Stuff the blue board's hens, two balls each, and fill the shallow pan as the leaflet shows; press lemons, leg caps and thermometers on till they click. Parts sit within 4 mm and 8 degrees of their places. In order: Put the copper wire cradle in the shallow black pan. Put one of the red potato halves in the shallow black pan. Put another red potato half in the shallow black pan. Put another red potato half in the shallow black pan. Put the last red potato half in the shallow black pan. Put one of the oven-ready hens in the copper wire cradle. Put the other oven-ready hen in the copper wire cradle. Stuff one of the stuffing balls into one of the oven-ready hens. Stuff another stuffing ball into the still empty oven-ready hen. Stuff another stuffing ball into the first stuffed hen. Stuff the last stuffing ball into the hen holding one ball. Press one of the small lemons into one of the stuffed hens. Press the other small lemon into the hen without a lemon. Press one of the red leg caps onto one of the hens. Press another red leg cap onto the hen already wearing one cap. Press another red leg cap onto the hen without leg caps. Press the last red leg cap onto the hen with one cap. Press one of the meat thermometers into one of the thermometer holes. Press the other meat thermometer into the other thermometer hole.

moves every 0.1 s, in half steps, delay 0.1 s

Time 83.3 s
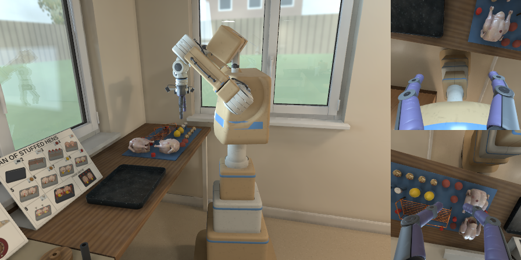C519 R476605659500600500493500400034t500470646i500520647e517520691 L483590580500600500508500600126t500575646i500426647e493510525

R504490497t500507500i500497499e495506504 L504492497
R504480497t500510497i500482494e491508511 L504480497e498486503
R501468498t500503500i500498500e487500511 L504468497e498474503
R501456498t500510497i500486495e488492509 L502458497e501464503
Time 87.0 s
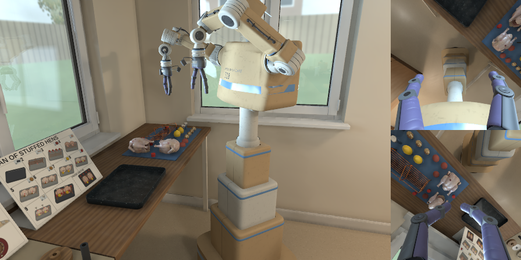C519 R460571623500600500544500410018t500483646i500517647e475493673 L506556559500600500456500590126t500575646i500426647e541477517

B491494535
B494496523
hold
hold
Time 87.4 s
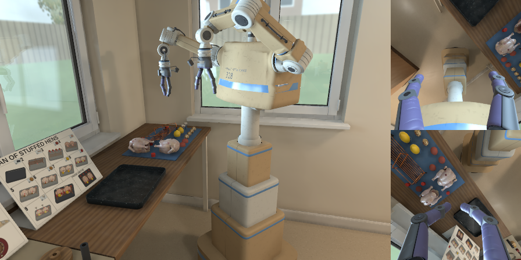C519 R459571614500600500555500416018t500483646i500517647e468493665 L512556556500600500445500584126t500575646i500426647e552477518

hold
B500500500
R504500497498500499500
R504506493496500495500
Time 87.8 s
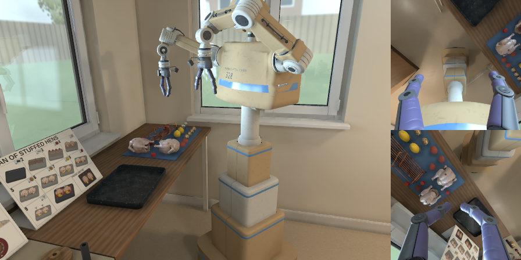C519 R459571614500600500555500416018t500483646i500517647e468493665 L512556556500600500445500584126t500575646i500426647e552477518

R502514488492502493500e488528500
R499520481489502491500e485540503
R497526480486504488500e485544506
R496532479484508487500e486552513
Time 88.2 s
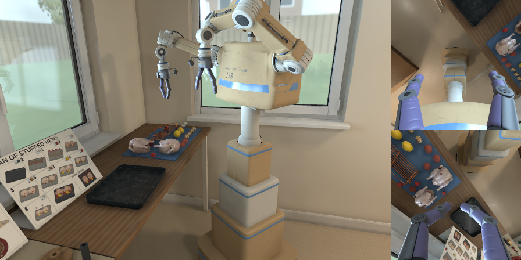C519 R458575611506600493553491416018t500483646i500517647e465500667 L512556556500600500445500584126t500575646i500426647e552477518

R491538483483510486500e489560516
R485546489481512485500e492566523
R479550500483516486500e496568528
R473558512484522487500e501570531
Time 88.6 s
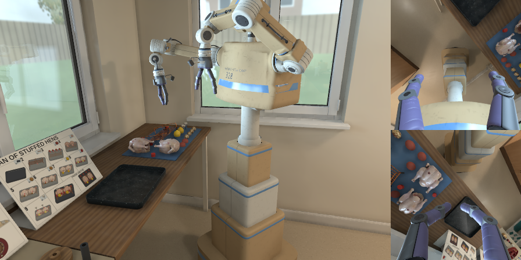C519 R455584608517596480544474414018t500483646i500517647e463514671 L512555556500600500445500584126t500575646i500426647e552477518

R468562528485526489500e510566540
R465568547489530491500e515568543
R462574568494532494500e523560545
R461576590499534497500e528550548
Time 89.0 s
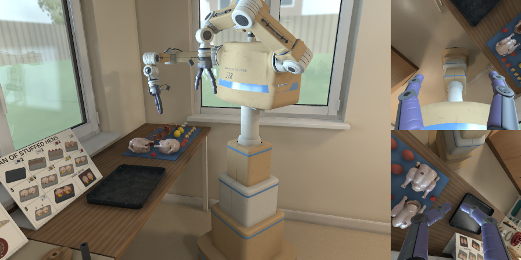C519 R447600615520592468523463410018t500483646i500517647e467528680 L512556556500600500445500584126t500575646i500426647e552477518

R464574610504534500500e533538548
R470570628511532501500e536528546
R479560640514530503500e535518545
R484552651519530504500e537512541
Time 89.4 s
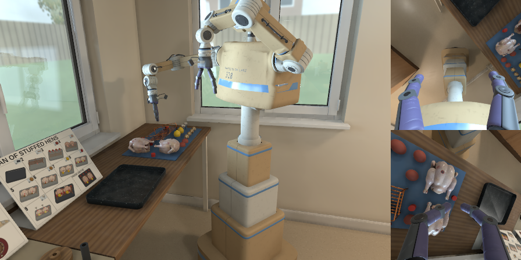C519 R439614637514593467503466406018t500483646i500517647e473534688 L512555556500600500445500584126t500575646i500426647e552477518

R490538653522526505500e535502536
R496526651524524506500e528494532
R502514641524520506500e524490527
R505502631524516506500e520490522
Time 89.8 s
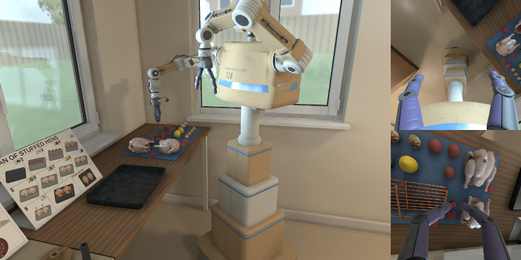C519 R436625675505598481482482403018t500483646i500517647e482533699 L512556556500600500445500584126t500575646i500426647e552477518

R506494613522512505500
R507490593519508504500
R508490571517506503500
R507490552512506502500
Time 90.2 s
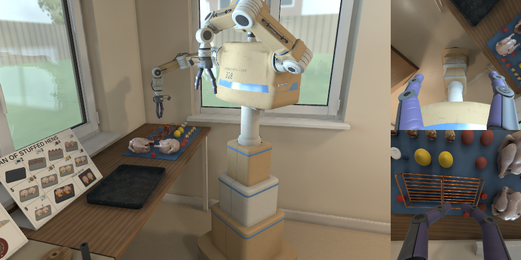C519 R436624699501600495474496403018t500483646i500517647e485530702 L512556556500600500445500584126t500575646i500426647e552477518

R507492529
R506494510503500502500
hold
hold
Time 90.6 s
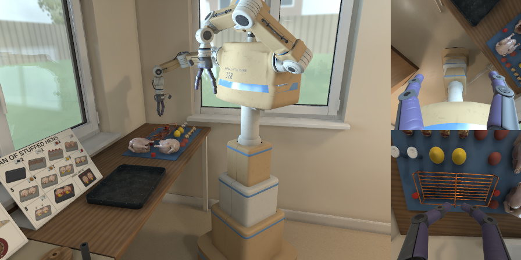C519 R436623704500600500473500404018t500483646i500517647e485529702 L512556556500600500445500584126t500575646i500426647e552477518

hold
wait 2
R506496497
hold
hold
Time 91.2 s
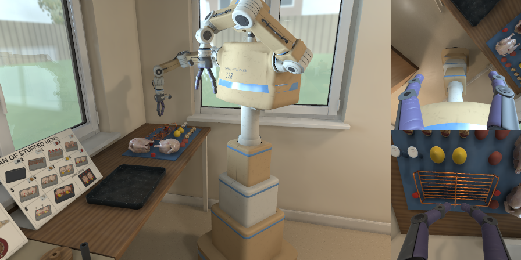C519 R437623704500600500473500404018t500483646i500517647e485529703 L512556556500600500445500584126t500575646i500426647e552477518

R505518498
R505542498
R504564500500502500500
R504574500e486568472
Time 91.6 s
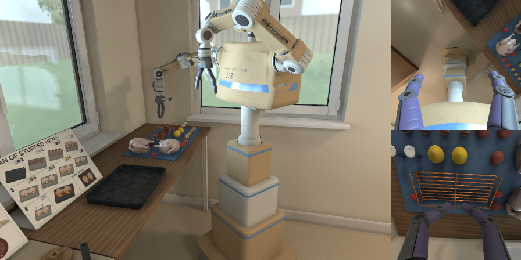C519 R437630704500600500473500404018t500483646i500517647e484534700 L512556556500600500445500584126t500575646i500426647e552477518

R505574498
R509566500
R505548498
R504530497
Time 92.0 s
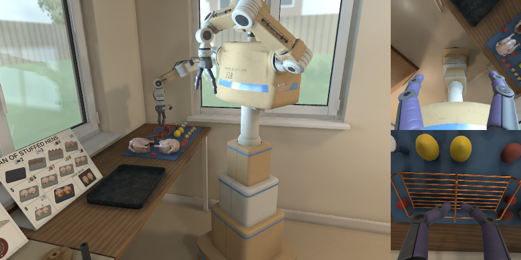C519 R437646704501600500472500404018t500483646i500517647e481547694 L512556556500600500445500584126t500575646i500426647e552477518

R504514497
hold
hold
Rt500505500i500495500
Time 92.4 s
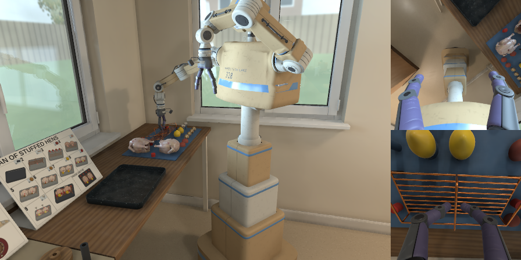C519 R437650704500600500472500404018t500483646i500517647e481549692 L512556556500600500445500584126t500575646i500426647e552477518

hold
Rt500505500i500494500
Rt500505500i500494500
Rt500505500i500494500
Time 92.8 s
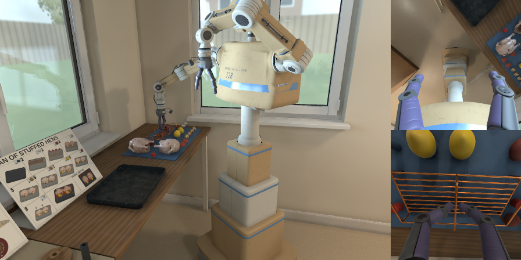C519 R437650704500600500472500404006t500489646i500511647e481549692 L512556556500600500445500584126t500575646i500426647e552477518

Rt500505500i500494499
Rt500505500i500495499
Rt500502499i500496498
Rt500505497i500491496
Rt500503498i500493497
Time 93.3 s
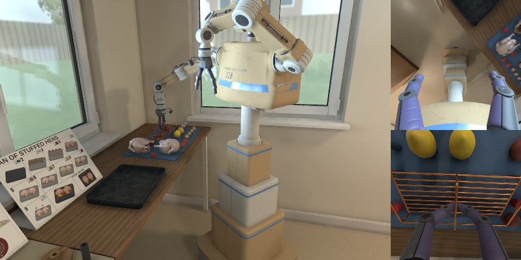C519 R437650704500600500472500404000t500493645i500506646e481549692 L512556556500600500445500584126t500575646i500426647e552477518

Rt500503499i500494498
R505494498
R505482498
R505466498
R507448499t500505498i500493497
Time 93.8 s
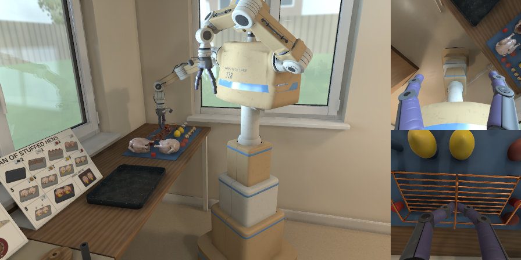C519 R437647704500600500472500404000t500493646i500505646e482546694 L512556556500600500445500584126t500575646i500426647e552477518

R505432498t500505498i500492497
R507422499
R508420498t500505498
R513422493498506499500
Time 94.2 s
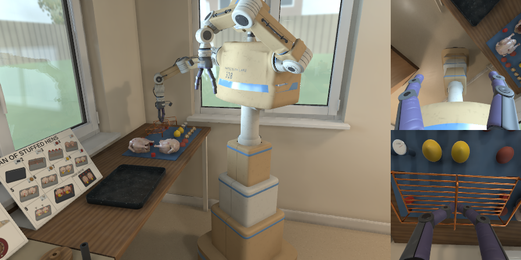C519 R437632704500600500472500404000t500494646i500504646e484534701 L512556556500600500445500584126t500575646i500426647e552477518

R521428491498514499500
R525446491500518500500
R526462490500516500500
R518480492498510499500
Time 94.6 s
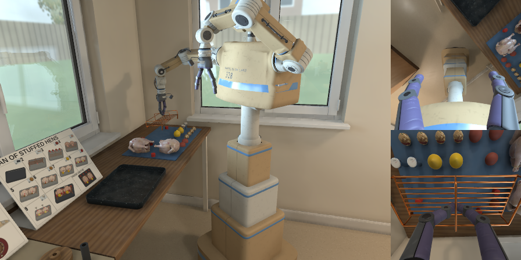C519 R441621702500600501461501408000t500494646i500504646e488522705 L512556556500600500445500584126t500575646i500426647e552477518

hold
hold
hold
hold
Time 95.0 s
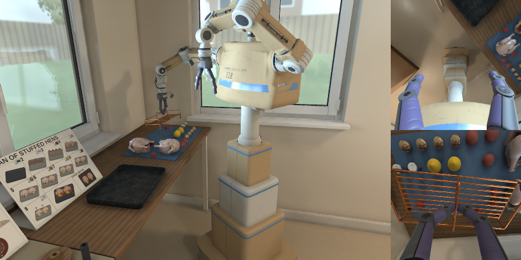C519 R441621702501600500460500408000t500494646i500504646e488521705 L512556556500600500445500584126t500575646i500426647e552477518

R505492498
B501501500
B504505501
B509511503
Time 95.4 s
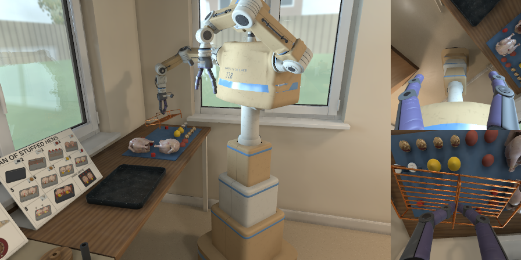C519 R441621701501600500460500408000t500494646i500504646e488521703 L512555555500600499445500584126t500575646i500426647e552477516

B514516504
B519521505
B523527506
B527532507
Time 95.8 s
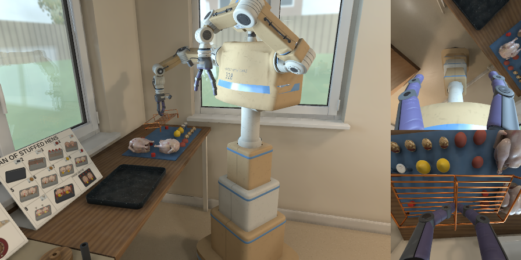C519 R438621687501600500462500408000t500494646i500504646e484521690 L511556542500600500444500583126t500575646i500426647e552477503

B530536508
B535541509
B538544510
B539546511
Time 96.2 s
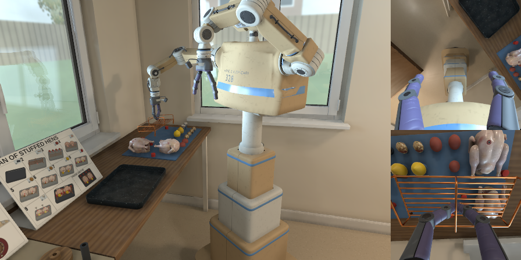C519 R433620660501600500464500407000t500494646i500504646e479521665 L509556517500600500442500581126t500575646i500426647e552477480

B541549511
B544552511
B545553512
B546554513
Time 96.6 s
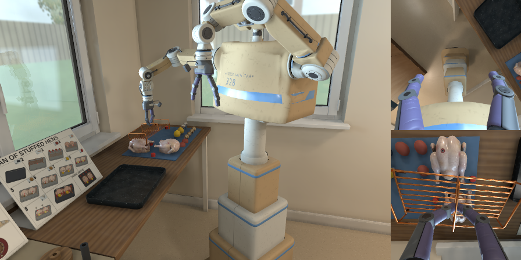C519 R427620626501600500467500405000t500494646i500504646e473521633 L509556486500600500439500579126t500575646i500426647e552477451

B547555513
B547555512
B545553512
B544552512
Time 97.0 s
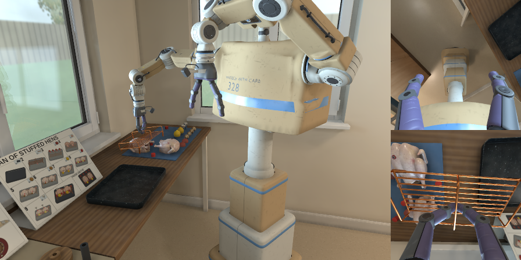C519 R422621589501600500471500404000t500494646i500504646e468521597 L509556452500600500436500577126t500575646i500426647e554477419

B541548511
B539547510
B537544509
B534540509
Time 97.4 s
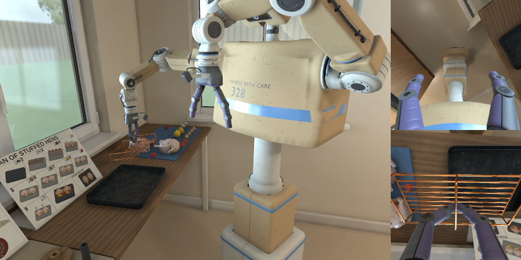C519 R419620558501600500474500403000t500494646i500504646e465521568 L510556424500600500434500575126t500575646i500426647e556477392

B531536508
B526531507
B522526506
B518521505
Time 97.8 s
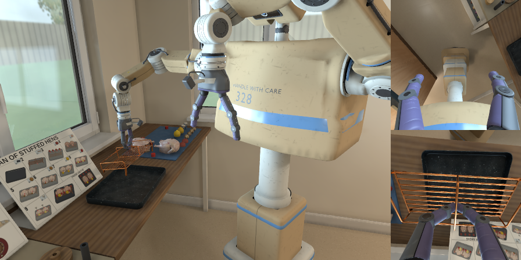C519 R417620536501600500476500403000t500494646i500504646e463521547 L512556404500600500432500573126t500575646i500426647e558477374

B514516504
B509510502
B504505501
hold
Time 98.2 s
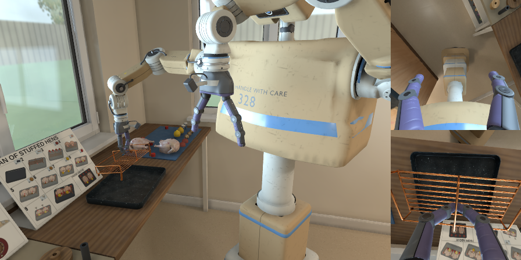C519 R417620528501600500477500403000t500494646i500504646e462521540 L512556397500600500431500573126t500575646i500426647e559477368

hold
hold
hold
R505510498
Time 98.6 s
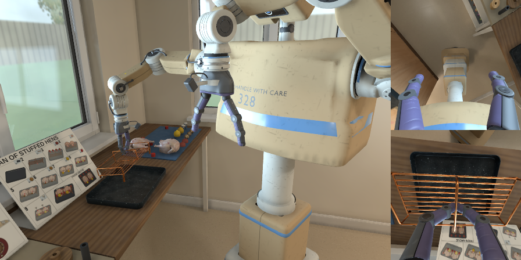C519 R417621528501600500477500403000t500494646i500504646e462521539 L512556397500600500431500573126t500575646i500426647e559477367

R505530503i500492496
R504542505
R503546506
R503548504
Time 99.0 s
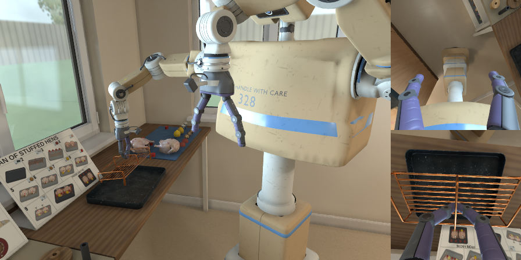C519 R417630529501600500477500403000t500495646i500503646e461528538 L512556397500600500431500573126t500575646i500426647e559477367

R503548502
R503546502
R503546502502498501500
R503538502
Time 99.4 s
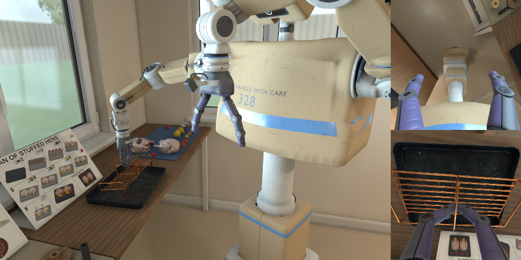C519 R417642530501600500478500403000t500495646i500503646e460539534 L512556397500600500431500573126t500575646i500426647e559477367

R504530500
R504514500
hold
hold
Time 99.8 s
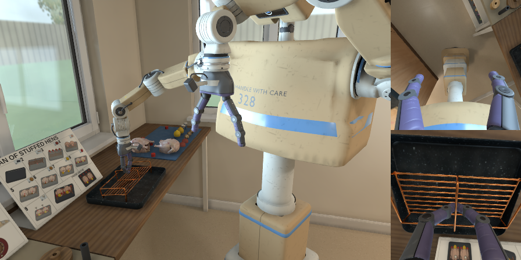C519 R417647530501600500478500402000t500495646i500503646e460543532 L512556397500600500431500573126t500575646i500426647e559477367

hold
hold
hold
hold
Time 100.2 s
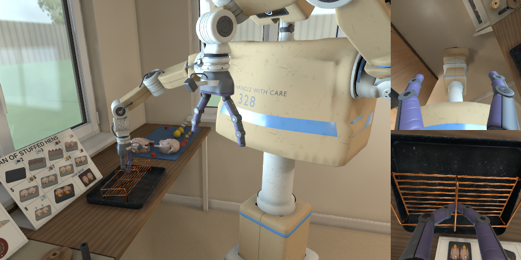C519 R417647530501600500478500402000t500495646i500503646e460543533 L512556397500600500431500573126t500575646i500426647e559477367

hold
R504498500
R504504500
R505506498
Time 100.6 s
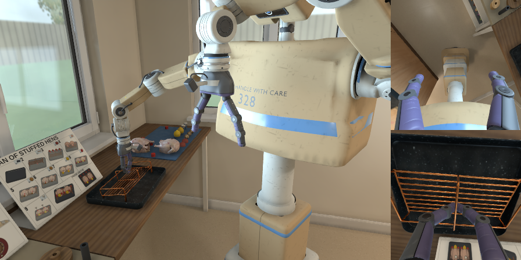C519 R417648530501600500478500402000t500495646i500503646e460544532 L512556397500600500431500573126t500575646i500426647e559477367

R507506499
R506506501
R504504500
R504500500499502502500
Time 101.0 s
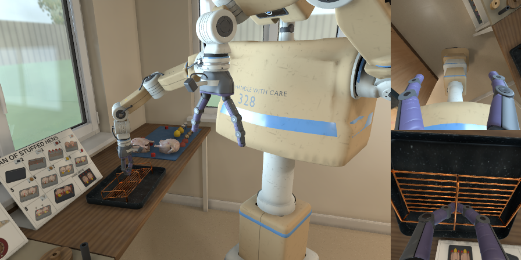C519 R417650530501600500478500402000t500495646i500503646e460546531 L512556397500600500431500573126t500575646i500426647e559477367

L504498500
hold
Ri500495498
R505496498t500503499i500496498
Rt500501500i500499500
Rt500499500i500501500
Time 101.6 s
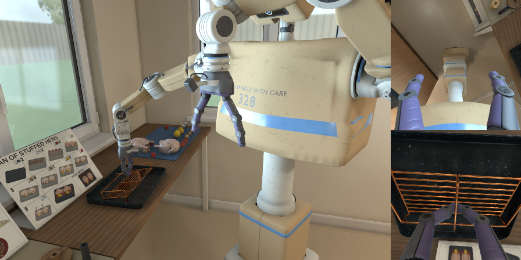C519 R417651530500600500477500403000t500495646i500502646e460546531 L512556397500600500431500573126t500575646i500426647e559477367

Rt500496500i500504500
Rt500500499i500501500
Rt500498500i500502500
R504496500501498498500t500494500i500507500
Rt500489500i500512500
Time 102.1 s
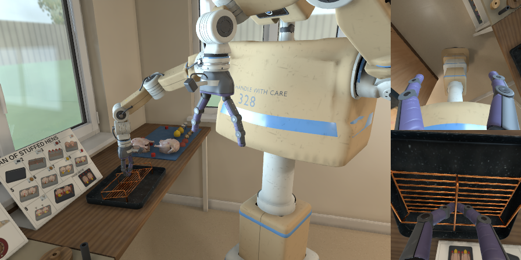C519 R417651530501600500478500403000t500491646i500506646e460546530 L513556397500600500431500573126t500575646i500426647e559477367

R505498498t500495500i500507500
Rt500492501i500511501
R505492498
R504472500t500495500
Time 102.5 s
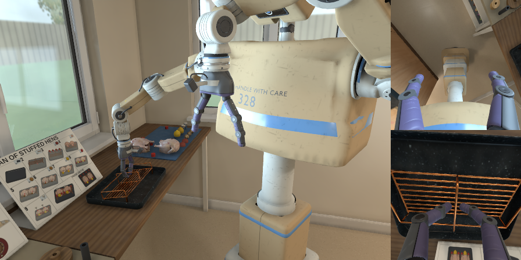C519 R417651530501600500478500402021t500481646i500518646e460547530 L512556397500600500431500573126t500575646i500426647e559477367

R507452504500496500500t500495500i500505500
R514448519501482498500i500504500
R522452535504464497500t500495500i500505500
R528466548505448496500t500495500i500506500
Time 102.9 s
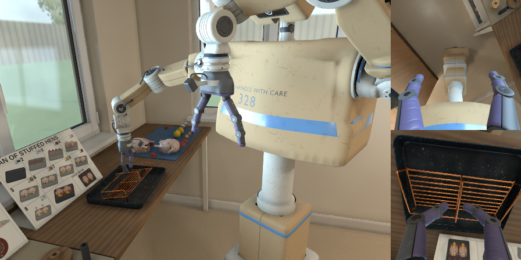C519 R419641534502600502492502400031t500476646i500523647e461537536 L512556397500600500431500573126t500575646i500426647e559477367

R532482554506442494500t500495500i500505500
R533488560507438492500t500495500i500506500
R532490557507438492500t500495500i500505500
R532490557506438494500t500495500i500505500
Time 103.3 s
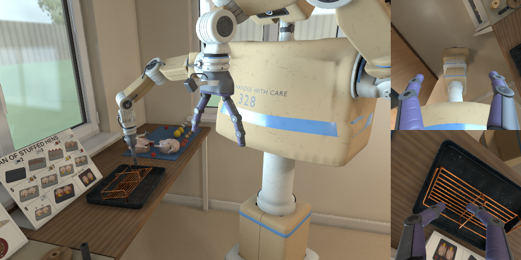C519 R425639547505600508537506407044t500469646i500530647e462530539 L512556397500600500431500573126t500575646i500426647e559477367

R534490558506438494500t500495500i500505500
R532488557507438492500
R532488557507438492500t500497500i500504500
R532490557506438494500
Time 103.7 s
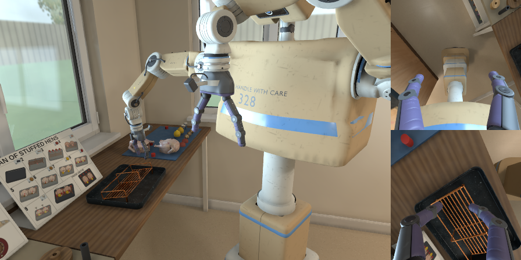C519 R431637560505599515576506435054t500464646i500535647e463524540 L512556397500600500431500573126t500575646i500426647e559477367

R532490557506438494500t500498500
R532490557506438494500
R532490557506440494500i500501500
R532490554506442494500t500499500
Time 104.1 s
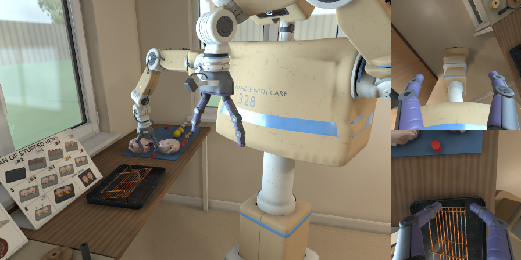C519 R437636572502598521597503477057t500463646i500536647e464520541 L512556397500600500431500573126t500575646i500426647e559477367

R528490548505448496500i500501500
R524492539504458497500
R517492528504468497500
R510494515503482499500
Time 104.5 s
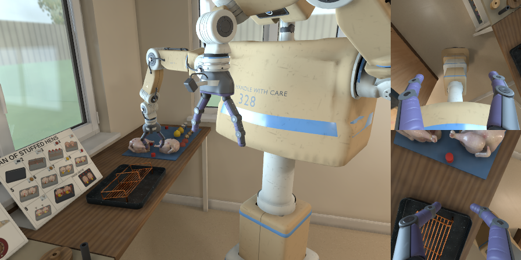C519 R442635581498597523600500507058t500462646i500537647e464518541 L513556397500600500431500573126t500575646i500426647e559477367

R504496505
hold
hold
R504496500
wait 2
B497497501
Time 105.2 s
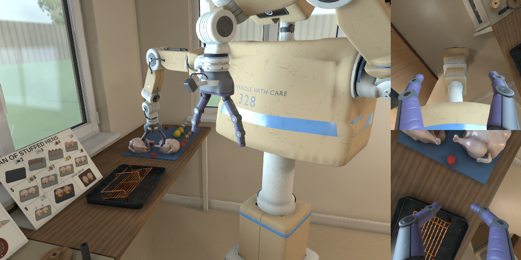C519 R442635582497597524599500512058t500462646i500537647e464518541 L512556397500600500431500573126t500575646i500426647e559477367

B494493503
B490489504
B487485505
B484481506
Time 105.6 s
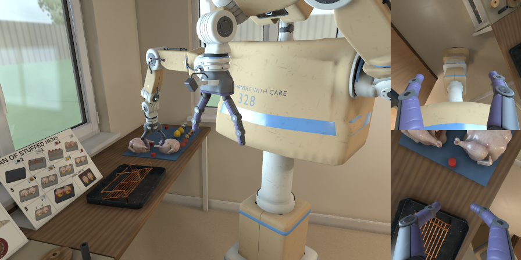C519 R441635586497597524599500513058t500462646i500537647e463518546 L513556401500600500431500572126t500575646i500426647e559477373

B481478507
B478475508
B476472509
B474470510
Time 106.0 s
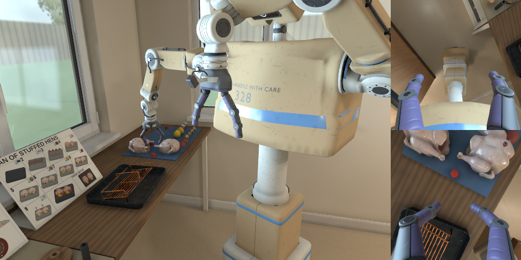C519 R437635596496597524599500515058t500462646i500537647e459518557 L513556414500600500429500571126t500575646i500426647e560477387

B471467511
B470466511
B469464511
B468462512
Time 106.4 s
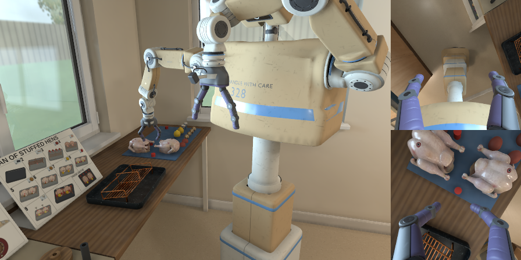C519 R431635611495597524598500519058t500462646i500537647e455518574 L513556431500600500427500568126t500575646i500426647e561477407

B468462512
B467462512
B467463512
B468463512
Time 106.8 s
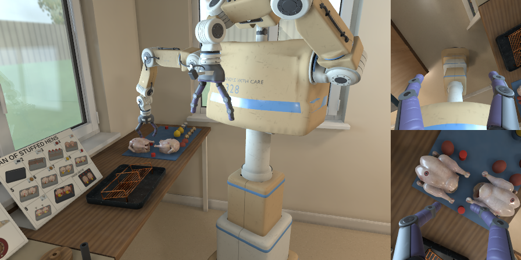C519 R423635628494597524598500522058t500462646i500537647e449518591 L512556451500600500424500565126t500575646i500426647e562477428

B469464512
B471466511
B472467510
B473469510
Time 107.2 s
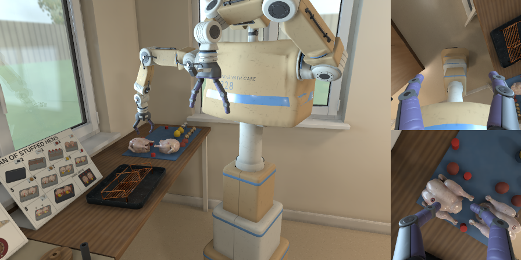C519 R416635643494597523597500526058t500462646i500537647e442518607 L511556470500600500422500563126t500575646i500426647e561477448

B475472510
B479475508
B481477507
B484481506
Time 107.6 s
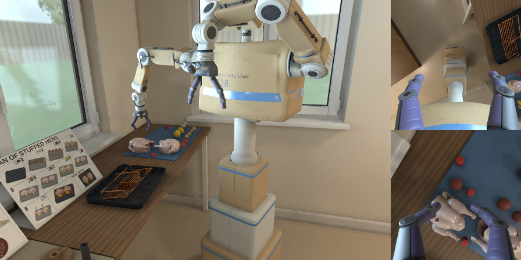C519 R410635655493597523596500528058t500462646i500537647e437518619 L509555484500600500420500561126t500575646i500426647e560477463

B486485505
B490489504
B493492503
hold
